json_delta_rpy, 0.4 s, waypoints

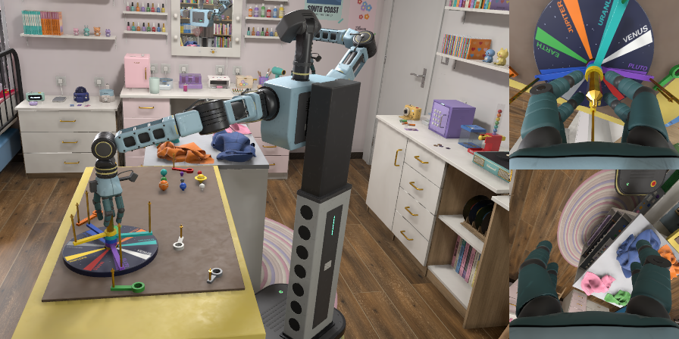R 353 -442 371, 0 0 -100, 0 100 0, 112, tips 19 -66 131, 19 66 131, -19 66 131, -19 -66 131. L 130 753 121, -1 0 -100, -99 17 1, 28, tips 19 22 131, 19 -23 131, -19 -23 131, -19 22 131. Base. Camera -990 1397 766, 62 -70 -36, -74 -67 5

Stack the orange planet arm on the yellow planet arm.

{"right": {"position": {"x": 0.3, "y": -0.5, "z": -0.2}, "rotation": {"roll": 0.1, "pitch": 0.1, "yaw": 0.0}}, "left": {"position": {"x": 28.8, "y": -11.9, "z": 77.7}, "rotation": {"roll": 0.1, "pitch": -0.1, "yaw": -18.0}, "thumb": {"thumb_x": 0.0, "thumb_y": -0.1, "thumb_z": 0.0}, "index": {"index_x": 0.0, "index_y": 0.1, "index_z": 0.0}, "middle": {"middle_x": 0.0, "middle_y": 0.1, "middle_z": 0.1}, "ring": {"ring_x": 0.0, "ring_y": 0.1, "ring_z": -0.1}}, "base": {"forward": 0.0, "left": -0.1, "turn_left": 0.0}}
